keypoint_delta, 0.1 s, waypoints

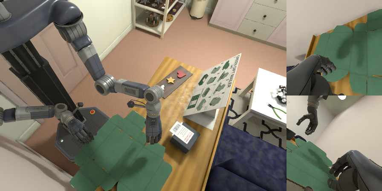R -256 883 286, 59 61 -52, 46 -79 -40, 10, tips 15 34 124, 21 58 126, 4 59 125, -12 58 122, -28 61 109. L 57 804 290, 1 100 9, -4 -9 100, 62, tips 15 -8 124, 21 -85 125, 4 -86 126, -12 -86 122, -28 -88 109. Base. Camera 933, 3 84 54, 100 -3 0

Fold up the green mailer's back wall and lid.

R578514452509485492499499500t504530487i499482493m500491496r500500500l500499500 L525495487476505486524495486t500500500i500500500m500501500r500500500 B500500500
